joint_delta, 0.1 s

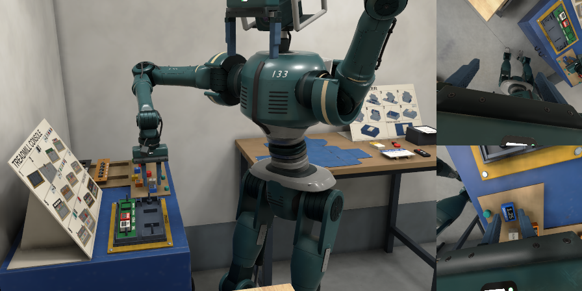R joints 95 72 -118 127 -103 71 1, 331 -292 939, 0 0 -100, 83 -56 0, 33. L joints 156 30 -121 84 -37 105 -134, 379 172 1385, 0 0 -100, 0 -100 0, 110. Torso joints 475. Base. Camera 1129 798 1472, -68 -67 -30, -70 72 -2

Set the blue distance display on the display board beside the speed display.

R489491483490482478506500 B500500500
